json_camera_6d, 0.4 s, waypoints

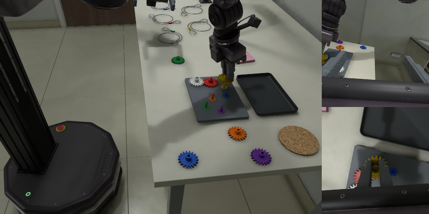R 208 -104 789, 23 63 74, 43 61 -66, 13. L -21 -328 814, 8 73 -68, -98 -5 -17, 110. Camera 521, 1 -73 -68
{"right": {"position": [0.208, -0.104, 0.789], "rotation": [0.872, -0.471, 0.132, 0.432, 0.615, -0.660], "gripper": 0.013}, "left": {"position": [-0.021, -0.328, 0.814], "rotation": [0.158, -0.684, -0.713, -0.985, -0.053, -0.167], "gripper": 0.110}}

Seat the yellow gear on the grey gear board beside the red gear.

{"right": {"position": [0.208, -0.101, 0.792], "rotation": [0.880, -0.451, 0.150, 0.428, 0.615, -0.662], "gripper": 0.000}, "left": {"position": [-0.021, -0.329, 0.815], "rotation": [0.157, -0.684, -0.713, -0.985, -0.052, -0.167], "gripper": 0.110}}
